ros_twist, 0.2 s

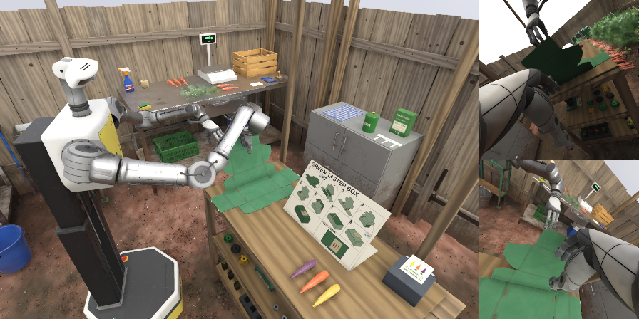R 715 70 1112, 1 6 -100, -9 99 6, 45, tips 14 20 134, 25 81 135, 6 81 135, -11 82 131. L 590 344 985, 19 -28 -94, -53 78 -34, 104, tips 8 15 131, 25 -105 136, 6 -106 135, -11 -107 131. Base. Camera 443 -1024 1822, 17 80 -57, 98 -21 0

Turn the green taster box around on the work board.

right_twist: {linear: {x: -0.030, y: 0.131, z: 0.147}, angular: {x: -0.45, y: -0.12, z: 0.38}}
right_gripper: {position: 0.045}
right_thumb: {thumb_x: 0.000, thumb_y: 0.000, thumb_z: 0.000}
right_index: {index_x: 0.000, index_y: 0.000, index_z: 0.000}
right_middle: {middle_x: 0.000, middle_y: 0.000, middle_z: 0.000}
right_ring: {ring_x: 0.000, ring_y: 0.000, ring_z: 0.000}
left_twist: {linear: {x: 0.000, y: 0.000, z: 0.000}, angular: {x: 0.00, y: 0.00, z: 0.00}}
left_gripper: {position: 0.086}
left_thumb: {thumb_x: 0.004, thumb_y: -0.035, thumb_z: 0.004}
left_index: {index_x: 0.000, index_y: 0.034, index_z: 0.001}
left_middle: {middle_x: 0.000, middle_y: 0.036, middle_z: 0.000}
left_ring: {ring_x: 0.000, ring_y: 0.034, ring_z: -0.002}
cmd_vel: {linear: {x: -0.001, y: 0.001}, angular: {z: 0.00}}
